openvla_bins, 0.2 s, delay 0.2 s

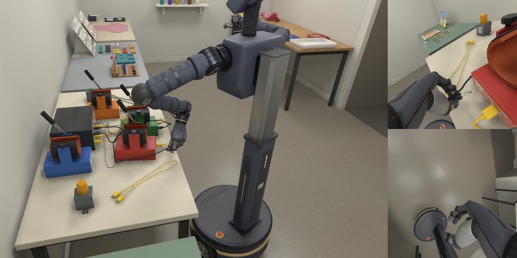R 270 -501 1955, -35 93 -13, 65 34 68, 28, tips 15 25 124, 24 68 126, 6 68 125, -10 40 66, -22 39 60. L -119 99 1486, -31 82 48, -3 -52 85, 9, tips 14 -35 125, 25 -58 126, 6 -61 125, -10 -42 56, -22 -42 51. Base. Camera 1711, 4 -85 -52

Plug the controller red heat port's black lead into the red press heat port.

128 128 128 128 128 128 74 128 128 128 128 128 128 128 128 128 128 128 128 128 128 128 119 130 130 132 119 112 0 128 128 128 128 128 128 128 128 128 128 128 128 128 128 128 128 128 128
